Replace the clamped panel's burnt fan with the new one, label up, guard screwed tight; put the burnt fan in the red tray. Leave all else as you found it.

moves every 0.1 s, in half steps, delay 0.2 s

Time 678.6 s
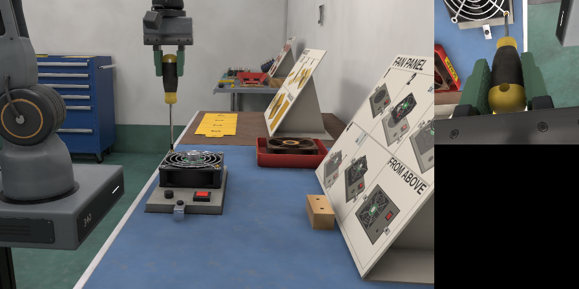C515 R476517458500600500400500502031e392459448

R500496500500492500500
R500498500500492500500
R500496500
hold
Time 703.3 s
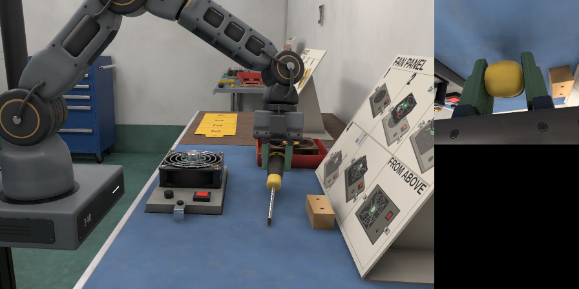C515 R530562439494596472598500481032e457476451

R500518506516500498500
R500516504516500496500
R500516506516500496500
R501516508516500498500
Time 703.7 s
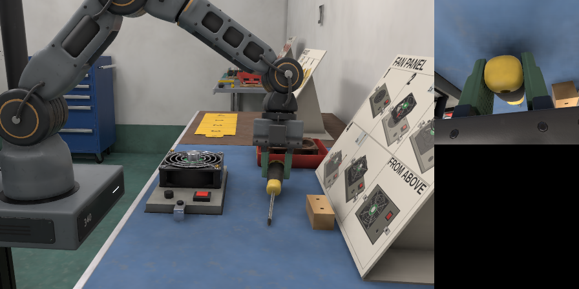C515 R530566440496598482598501481032e458477449

R501514508516500498500
R501510504
hold
R500500500502500499500
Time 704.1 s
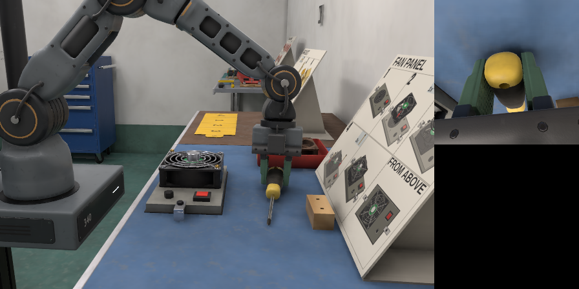C515 R530569441498600493598501481032e458477448

hold
hold
hold
hold
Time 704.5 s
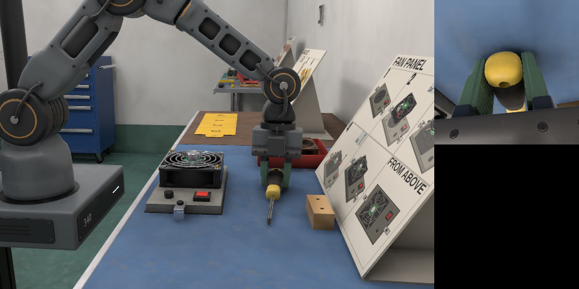C515 R530570441499600495598500481032e458477447

R500502500502500499500
hold
R500504500504500499500
hold
R501502502504500500500
R501504502504500500500
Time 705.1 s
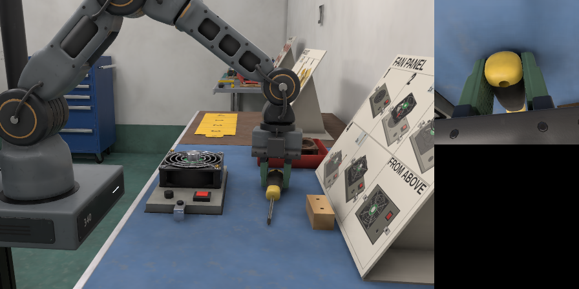C515 R530570442499600497598500481032e458477447

R501506502504500499500
R501506502504500499500
R500500500500500500500
hold
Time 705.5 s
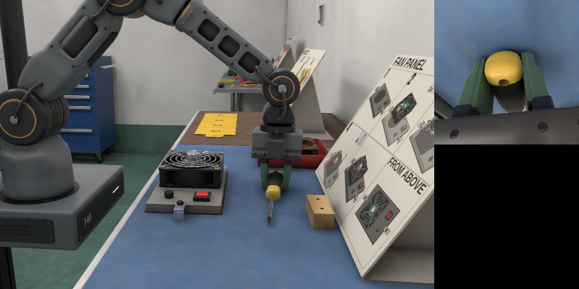C515 R531571442500600499598500481032e458477447

R500500500500500500500
hold
hold
hold
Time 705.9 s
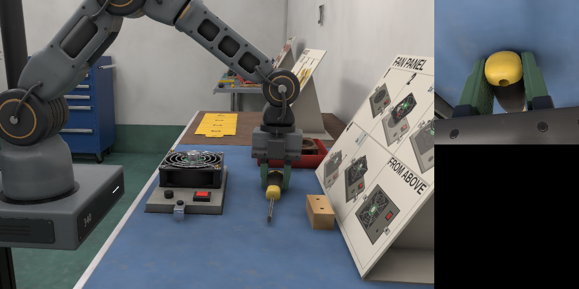C515 R531571442500600499598500481032e458477447

R500500500500500500518
hold
hold
hold
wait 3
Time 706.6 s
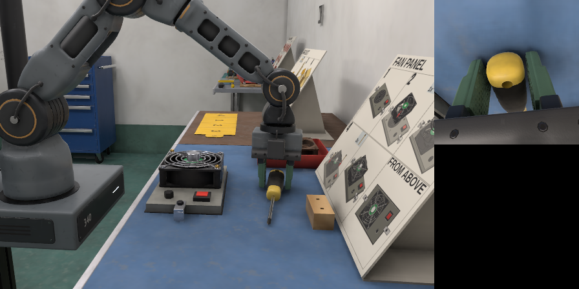C515 R531571442500600499598500481045e458477447

hold
R501484502
R500464500
R495440498
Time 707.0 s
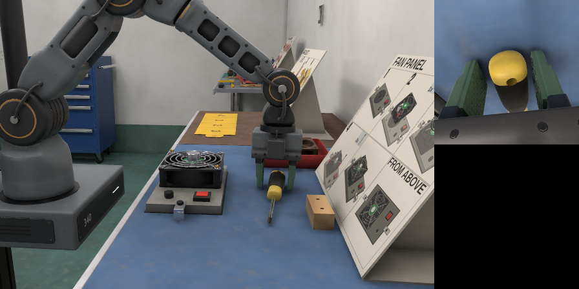C515 R530571442499600499598500481050e458477447

R490426495500500500540
R482420492502502499540
R474424489502504499540
R466430485502504499540
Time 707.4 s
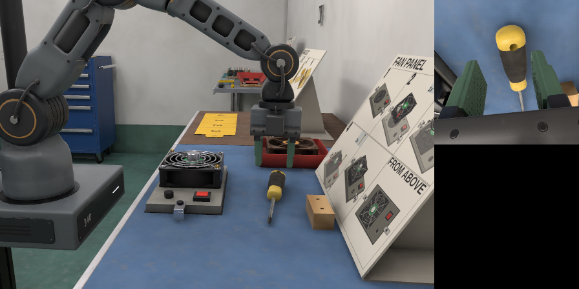C515 R529557441500600499598500481050e453473447

R458438484503504501539
R443450481501506502500
R433460476500510500500
R426468470500512500500
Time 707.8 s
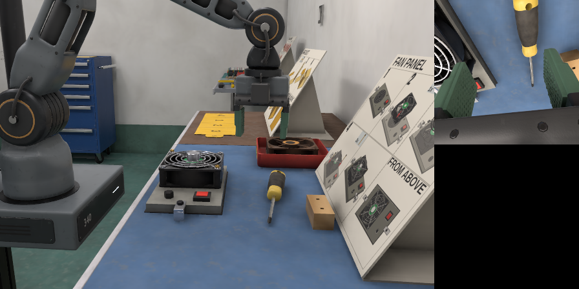C515 R521543438500600501598500478077e442467446

R425474467500512500500
R426476469501510502500
R425474473501510502500
R426472475500512500500
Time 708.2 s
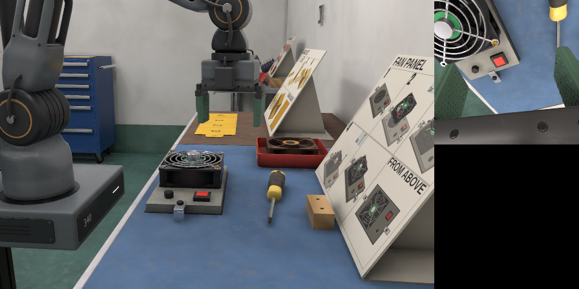C515 R505536432501600501595499470094e427461446

R423472474498512501500
R425472471499510503500
R424470469501510502500
R425470471500512500500
